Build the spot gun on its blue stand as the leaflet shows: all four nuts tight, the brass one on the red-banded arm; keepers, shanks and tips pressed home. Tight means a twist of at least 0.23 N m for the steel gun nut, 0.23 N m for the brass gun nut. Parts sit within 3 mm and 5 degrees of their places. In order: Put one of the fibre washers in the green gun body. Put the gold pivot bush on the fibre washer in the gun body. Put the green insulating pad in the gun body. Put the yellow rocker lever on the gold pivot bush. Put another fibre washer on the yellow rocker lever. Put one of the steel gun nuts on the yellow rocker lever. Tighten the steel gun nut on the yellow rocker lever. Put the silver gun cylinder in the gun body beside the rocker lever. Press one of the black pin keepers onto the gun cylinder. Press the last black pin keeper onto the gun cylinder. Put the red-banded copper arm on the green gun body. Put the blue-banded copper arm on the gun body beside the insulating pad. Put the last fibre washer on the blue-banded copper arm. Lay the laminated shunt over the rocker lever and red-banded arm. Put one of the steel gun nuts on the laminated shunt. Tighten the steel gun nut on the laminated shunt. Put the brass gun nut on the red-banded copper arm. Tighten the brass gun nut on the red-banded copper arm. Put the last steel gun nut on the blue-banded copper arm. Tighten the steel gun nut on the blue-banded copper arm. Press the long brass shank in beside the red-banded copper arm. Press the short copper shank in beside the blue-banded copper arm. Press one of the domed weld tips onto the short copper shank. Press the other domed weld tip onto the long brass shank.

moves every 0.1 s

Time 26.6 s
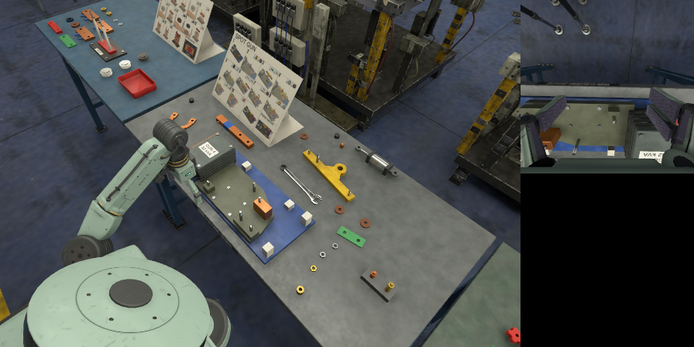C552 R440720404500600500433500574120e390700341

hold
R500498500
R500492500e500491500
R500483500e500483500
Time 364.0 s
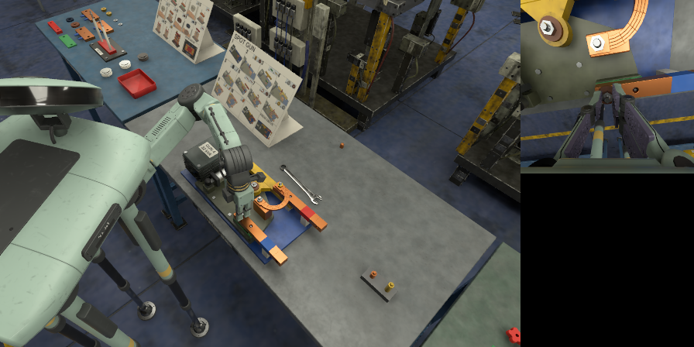C552 R483727389500600500553500415016e445685469

R501500500500529500500e498495500
R501500500500520500500
R501500500500514500500
R501500500500510500500
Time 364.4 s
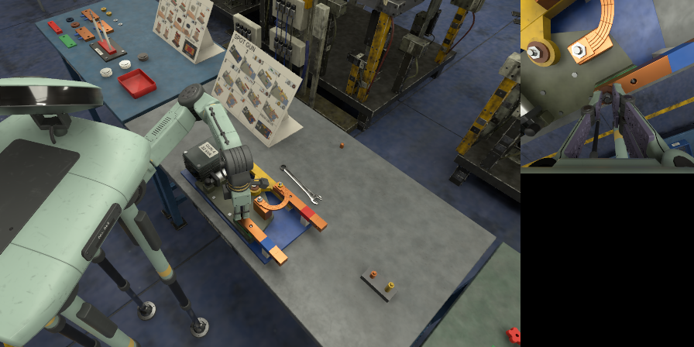C552 R483727389499600500520500402016e445685468

R501500500500506499500
R501500500500504499500
R500500500500499500500
hold
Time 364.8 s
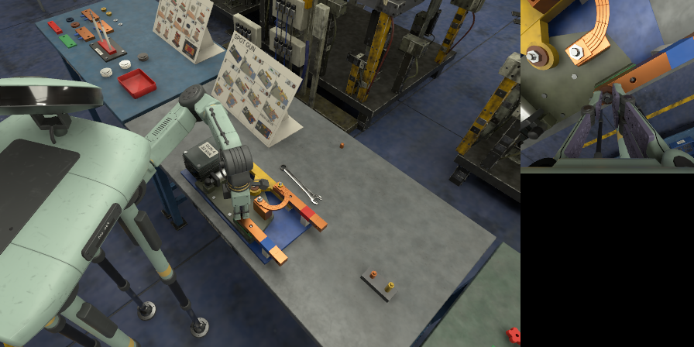C552 R483727389500600500518500402016e446686468

hold
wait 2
R500500500500500500515
R500500500500500500514
hold
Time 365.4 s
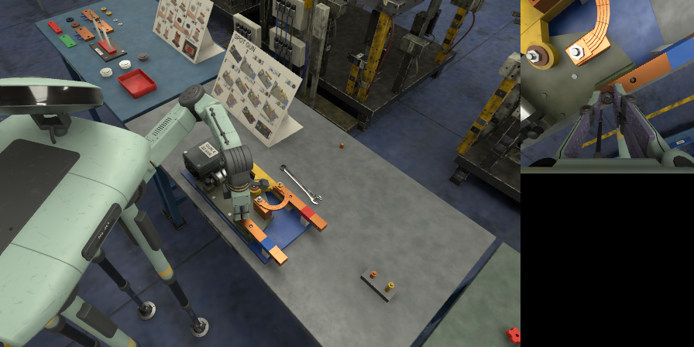C552 R483727389500600500518500402022e446686468

hold
hold
hold
R501497499500499500500
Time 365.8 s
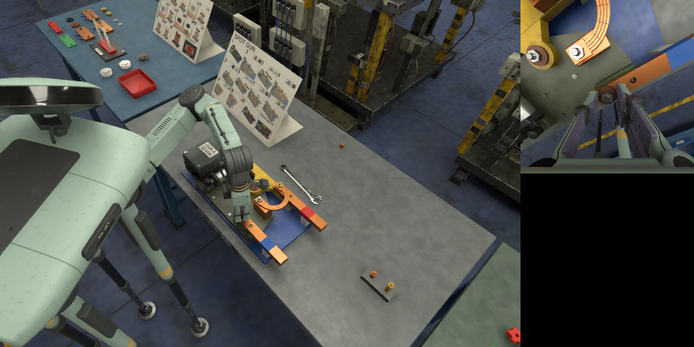C552 R483727389500600500518500402030e446686468

R504486497501498499500
R511478493504497496500
R526479483507494492500e515470473
R539485474509490489500e522466461
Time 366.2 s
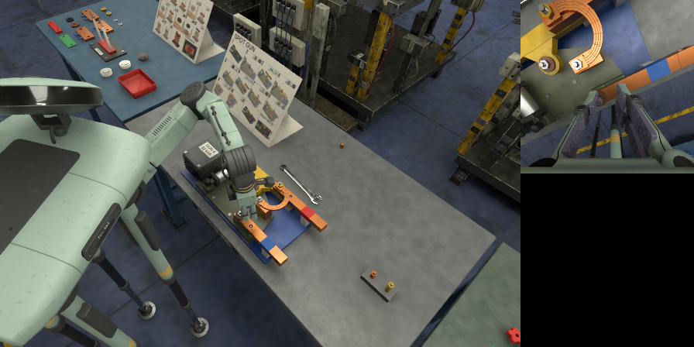C552 R491719384507599508526506404030e449678462

R546492469510489486500e526469453
R548498468510489485500e526476450
R550501466510489484500e531490447
R549502467509489483500e531503449
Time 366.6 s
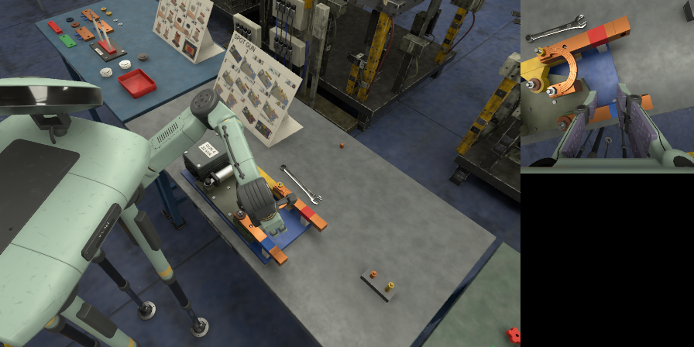C552 R512718370525594525543513411030e462668441

R549504467508489482500e526502447
R550504466508490482500e521500444
R550503466508490481500e517501443
R550503466507491481500e515506442
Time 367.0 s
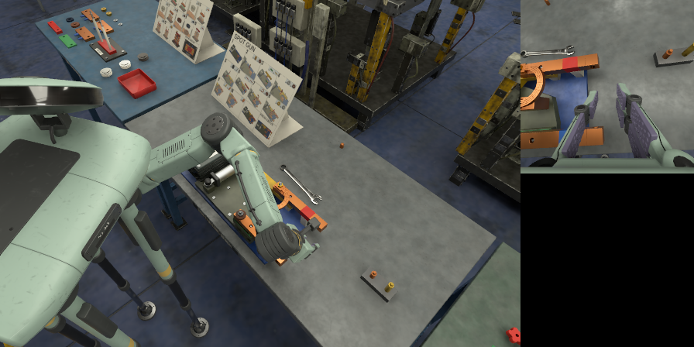C552 R533719356541581542560510421030e472669416

R549504467507492481500e512511443
R547504469506493481500e510515443
R539503473504495485500e505515454
R528502480502497490500
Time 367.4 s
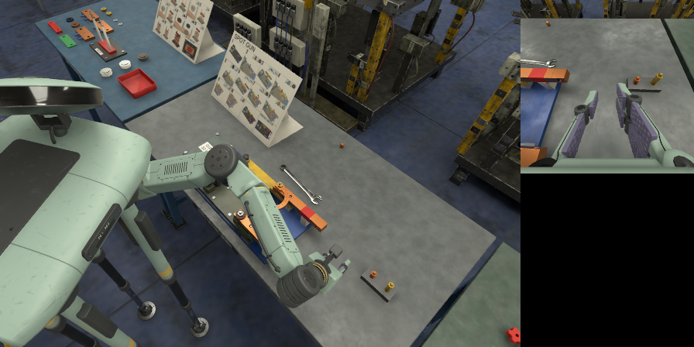C552 R552720343553567552569501428030e476675392

R515502490
R505502497501501498500
hold
hold
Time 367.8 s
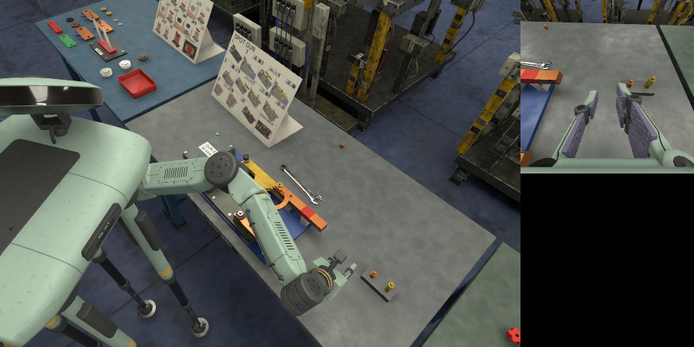C552 R554720342555565553569500428030e476677388

hold
hold
B500497500
B501491500
B502483500
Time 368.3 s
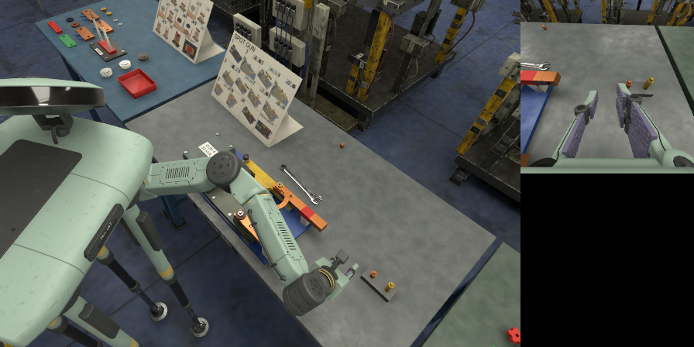C552 R555720341555564553569500428030e478677388

B503476500
B503470500
B503465500
B504462500
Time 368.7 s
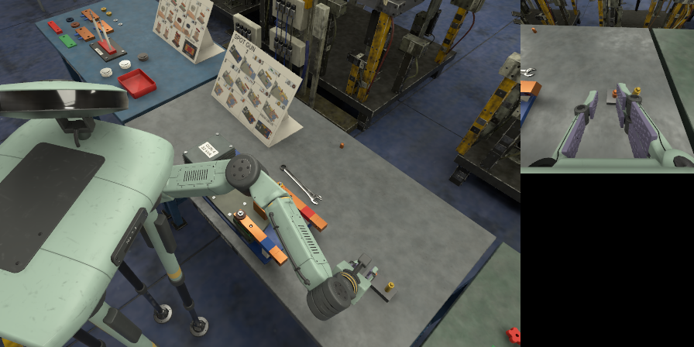C552 R568720339555564553569500428030e490677386

B504462500
B504463501
B504465501
B503471500
